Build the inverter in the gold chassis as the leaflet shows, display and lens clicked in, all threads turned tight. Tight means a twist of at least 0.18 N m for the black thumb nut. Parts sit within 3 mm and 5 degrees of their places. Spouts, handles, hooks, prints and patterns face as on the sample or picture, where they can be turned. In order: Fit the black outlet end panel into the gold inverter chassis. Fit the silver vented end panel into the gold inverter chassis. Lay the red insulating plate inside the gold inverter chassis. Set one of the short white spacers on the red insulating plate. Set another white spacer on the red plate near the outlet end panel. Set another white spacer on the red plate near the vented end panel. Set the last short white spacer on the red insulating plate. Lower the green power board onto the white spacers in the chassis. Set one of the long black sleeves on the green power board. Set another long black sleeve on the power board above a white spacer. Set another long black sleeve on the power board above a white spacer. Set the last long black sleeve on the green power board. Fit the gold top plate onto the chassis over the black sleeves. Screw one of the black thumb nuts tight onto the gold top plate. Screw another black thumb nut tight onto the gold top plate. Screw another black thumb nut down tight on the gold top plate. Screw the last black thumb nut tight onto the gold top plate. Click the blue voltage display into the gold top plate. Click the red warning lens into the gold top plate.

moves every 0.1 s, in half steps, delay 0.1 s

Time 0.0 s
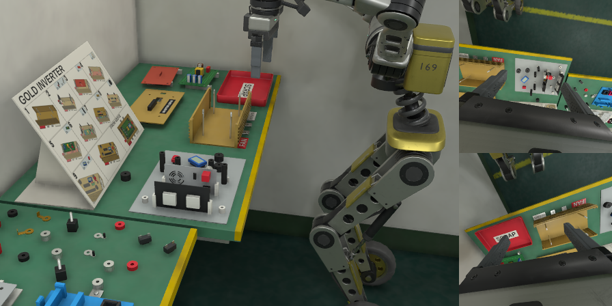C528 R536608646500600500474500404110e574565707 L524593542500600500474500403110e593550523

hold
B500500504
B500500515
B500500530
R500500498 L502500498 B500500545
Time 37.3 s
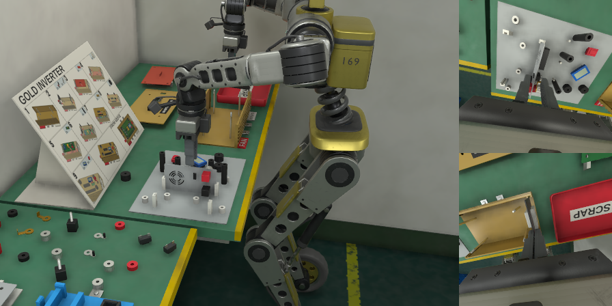C528 R506637656496600502517499598001e519587727 L484649527500600500515500599022e540571488

R500506500
R502506500
R504506500
R502504500500500496500
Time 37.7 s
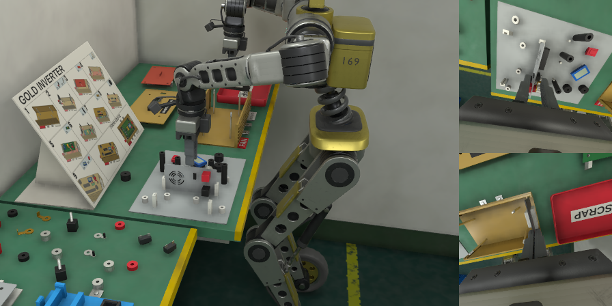C528 R506638656496600502517499598001e519588727 L484649527500600500515500599022e540571488

R500508500499498494500
R496512500499500494500
R496514500500500496500
R498514500500500498500
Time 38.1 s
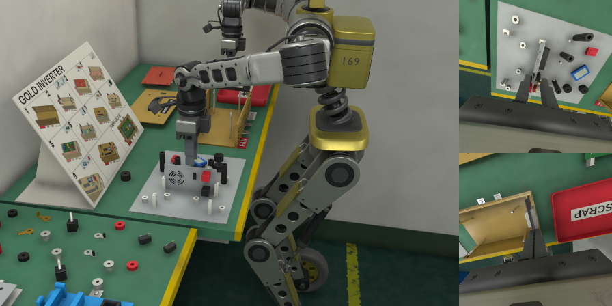C528 R506639656502600501517499599001e519589727 L484649527500600500515500599022e540571488

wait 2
R500510500
R500508500
R500498500
R500488500501500506500e500486498
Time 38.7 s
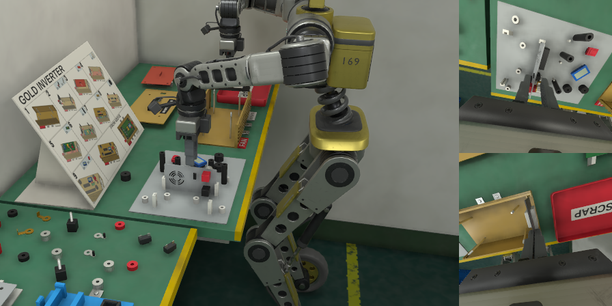C528 R506639656503600501517499599001e519589727 L484649527500600500515500599022e540571488

R500480500501500510500e502480502
R502482500501500512500
R502492500501500508500
hold
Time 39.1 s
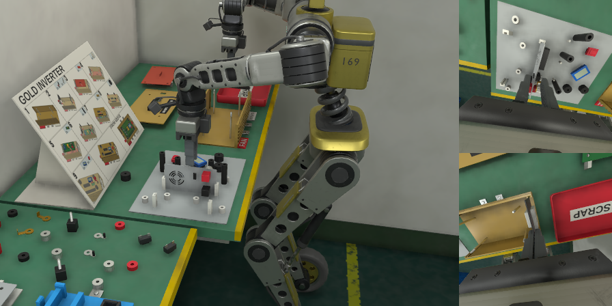C528 R506636656497600502517499599001e519586727 L484649527500600500515500599022e540571488

hold
hold
hold
R498508502500500502500
R498514502498498502500
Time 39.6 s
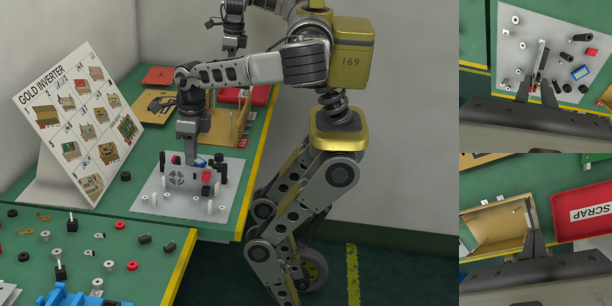C528 R506637657496600502517499599001e519586727 L484649527500600500515500599022e540571488

R500512502
R500508502
R502506500
R504504500
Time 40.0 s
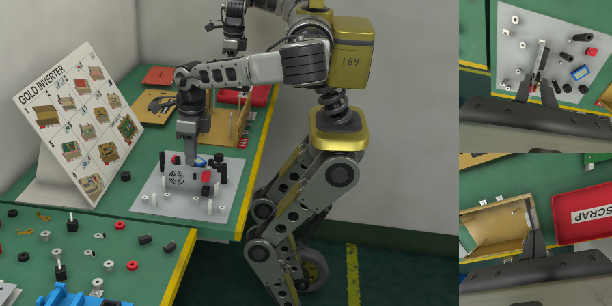C528 R506639657496600501516500599001e520588728 L484649527500600500515500599022e540571488

R502504500500500498500
R498506500499500494500
R496508500499500494500
R496510500499500494500
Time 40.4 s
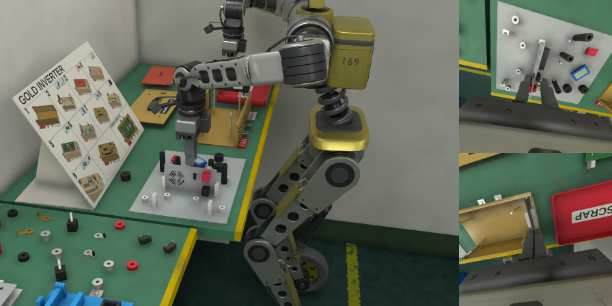C528 R506641657498600500516500599001e520589727 L484649528500600500515500599022e540571488

R498508500
hold
hold
hold
R500510500
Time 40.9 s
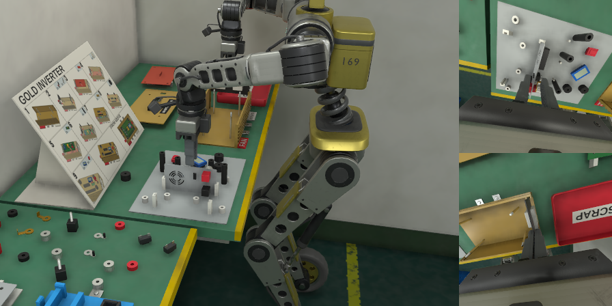C528 R506642657500600500516500599001e520589727 L484649528500600500515500599022e540571488

R500524500
R500542500
R500554500
R500552500
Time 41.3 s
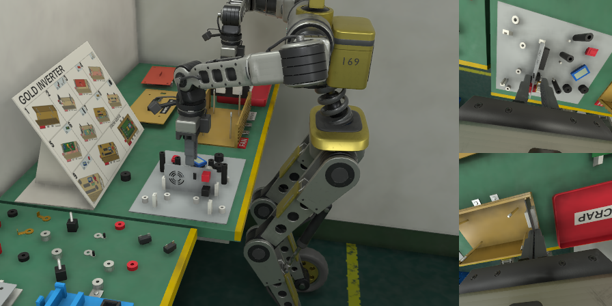C528 R506648657500600500516500599001e520594727 L484649527500600500515500599022e540571488

R500540500
R500528500
R500518500
R498508500
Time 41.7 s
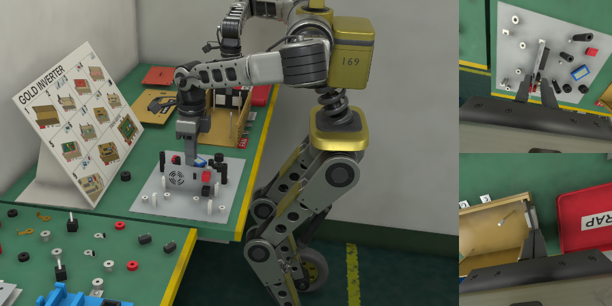C528 R506657657500600500516500599001e520598727 L484649528500600500515500599022e540571488

hold
hold
R500502500500500500513
hold
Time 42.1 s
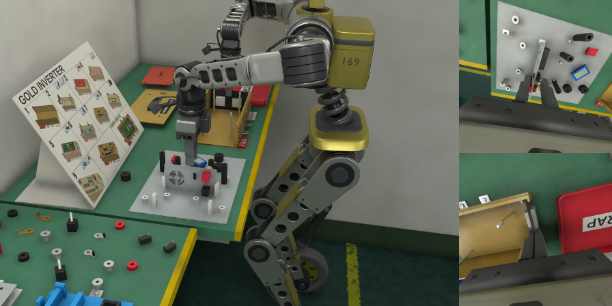C528 R506657657500600500516500599014e520598727 L484649527500600500515500599022e540571488

hold
hold
L500508500
L498520500500502500500
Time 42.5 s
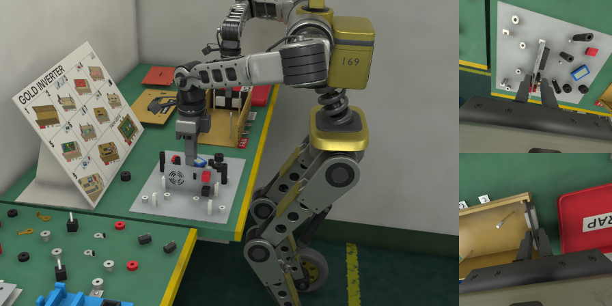C528 R506657657500600500516500599014e520598727 L484649528500600500515500599022e540571488

R500494500 L498530500
R500486500 L498534500
R500474500 L500526500
R500460500
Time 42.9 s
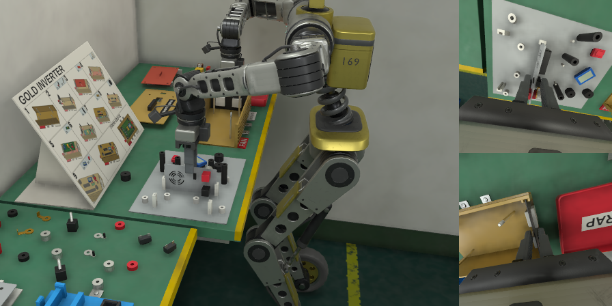C528 R506654657500600500516500599014e520596727 L484655528500600500516500599022e539576488

R500458500 L500504500500500500478
R500470500
R500484500
hold
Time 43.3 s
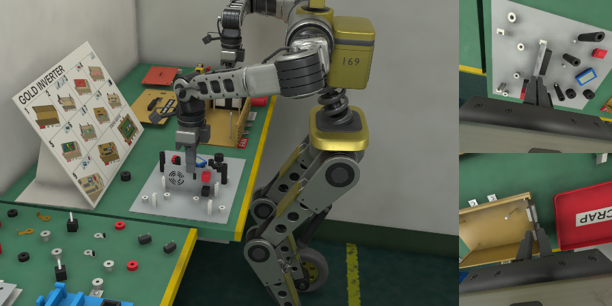C528 R506648657500600500516500599014e520593727 L484655527500600499516501599001e539576488

R500498500 L500504502
hold
hold
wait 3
R489500509500506500509 L500490502
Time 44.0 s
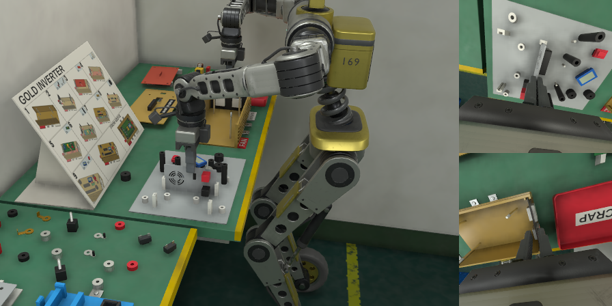C528 R506647657500600500516500599014e520593727 L484655527500600499516501599001e538576488

R476502523500514500500e518490516 L500472502
R459502543500526500500 L498450502
R443504561500538500500 L500436502
R430506575500546500500 L500434504
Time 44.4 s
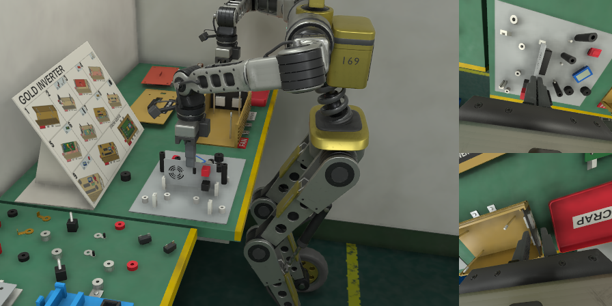C528 R499648664500600500530500595023e526592732 L484648528500600500516500599001e540570488

R423508581500550502500 L501438510e511464507
R419510584500552502500 L505454530500500502500e499472508
R419510584500552500500 L512472553e483476512
R419510582500552500500 L515482581e462462523
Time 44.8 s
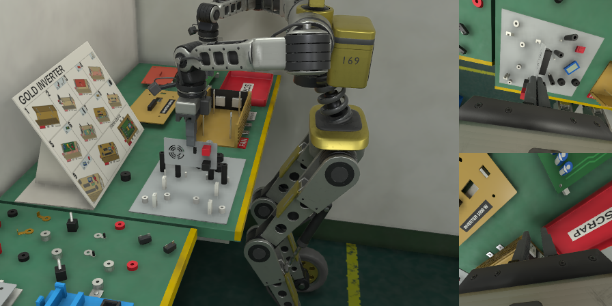C528 R480650684500600500567500574023e531592735 L485636534499600500516500599001e540564490

R419512582500552502500 L518480601500500502500e448438540
R419512584500550502500 L521480612e442424555
R421512584502550502500 L523480614502500502500e438424570
R419512582502552502500 L522480616502500502500
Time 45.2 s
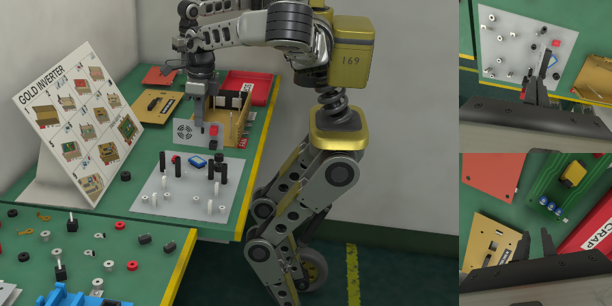C528 R463652702500600500590500543023e528593733 L489632557498600500516501599001e528549502

R419512580500552502500 L521480614e437446582
R421512580500550500500 L521480614502500504500e432478572
R424510575502548500500 L521480610e429502563
R436512560502538502500 L517484595502500502500e434510558
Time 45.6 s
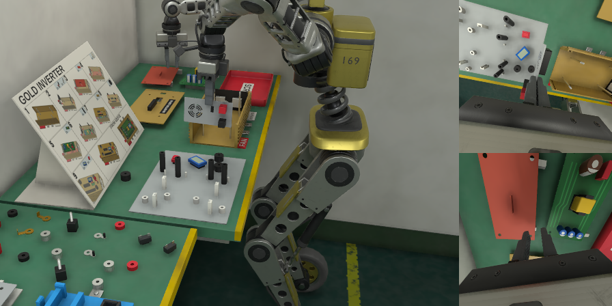C528 R448654718501600500599499511023e517594725 L494628579496600500517501599001e513542519

R455516544500528502500 L513492575e444514551
R474522523500516502500 L508510547e456522533
R487526508502506502500 L503528524e462532517
R494520501 L499536508e468536506
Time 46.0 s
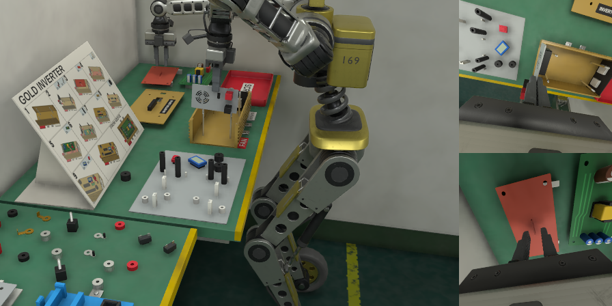C528 R440659726500600499600500492023e511596718 L496629593496600500516501599001e502546527

L498532502e478528503
L500520500
R500500500 L500508500
L500502500500500502500
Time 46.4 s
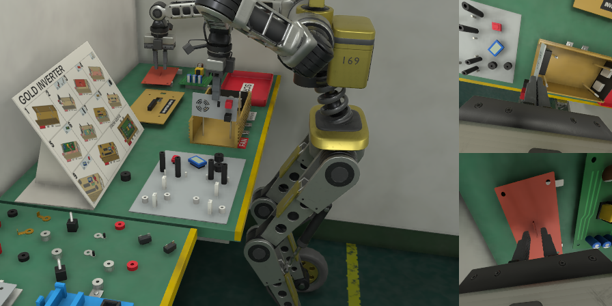C528 R439660726500600500600500492023e511597718 L496635593496600501516500599001e499550527

hold
hold
hold
L500500500
L500504500500498498500
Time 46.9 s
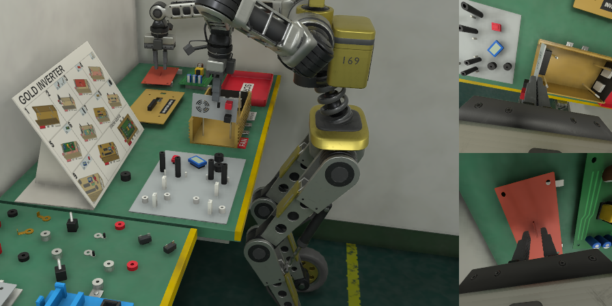C528 R439660726500600500600500492023e511597718 L496635593495600501516500599001e499550527

L502506500
L502506500
L504506500
L504504500
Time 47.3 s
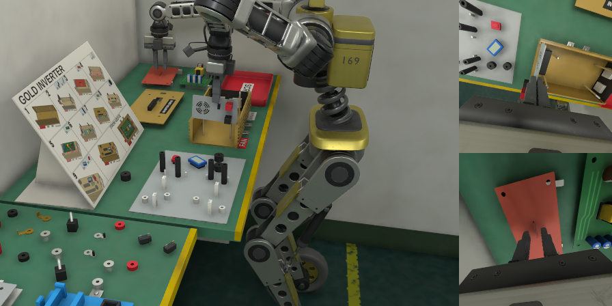C528 R439660726500600500600500492023e511597718 L497637593496600501515500599001e498551528

L502504500500500496500
L498506500499500494500
L498510500499500492500
L498510500499500494500
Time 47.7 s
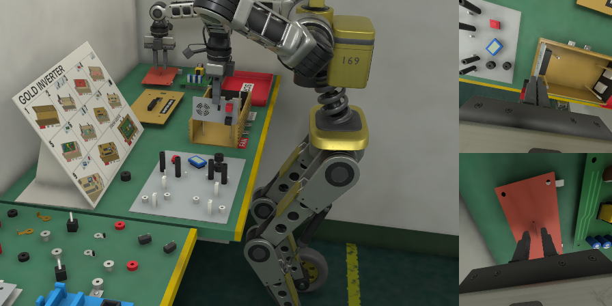C528 R439660726500600500600500492023e511597718 L496638593499600500516500599001e497552528

L498506500
hold
hold
L500500500
R500508500e500506498 L500506500e498512500
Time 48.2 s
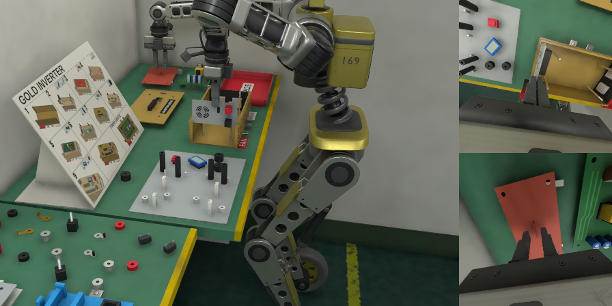C528 R439660726500600500600500492023e511597718 L496639593500600500516500599001e497553529

R500516500e500516498 L500514500e498520500
R500520500e500518500 L500516500e500520500
R500510500e500510500 L500508500e502512500
hold
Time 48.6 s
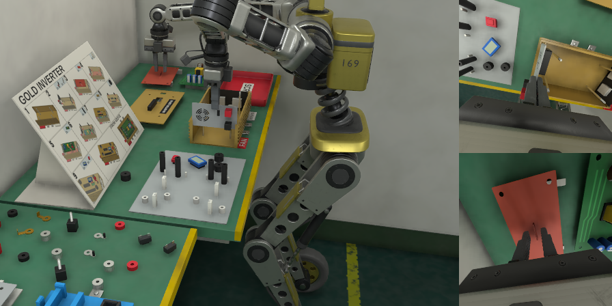C528 R439664726500600500600500492023e511600718 L496642593500600500516500599001e496556528

hold
hold
hold
L500516500e492512503
